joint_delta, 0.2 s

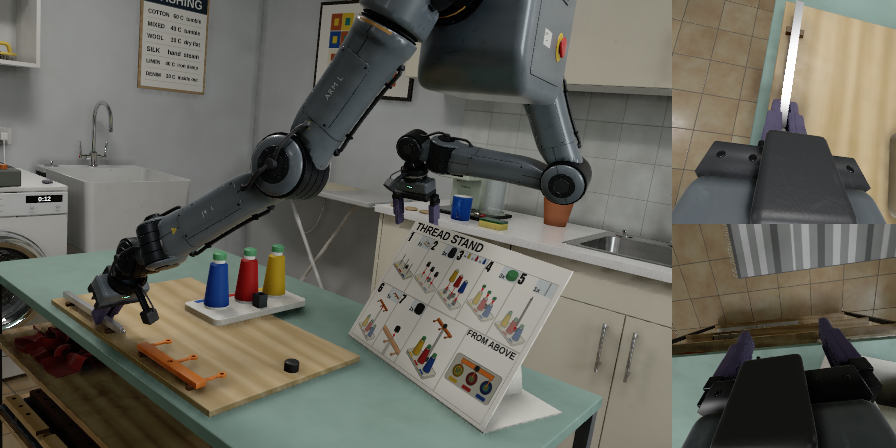R joints -29 16 7 128 2 -103 97, 260 -384 1022, -4 -29 -96, -99 13 0, 94. L joints 23 8 0 38 -16 -19 0, 632 284 835, 65 -13 -75, -20 -98 0, 11. Torso joints 647. Base. Camera -309 1013 1280, 49 -85 -19, -85 -52 10

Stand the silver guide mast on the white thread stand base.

L449510492636492423512489 B500500500
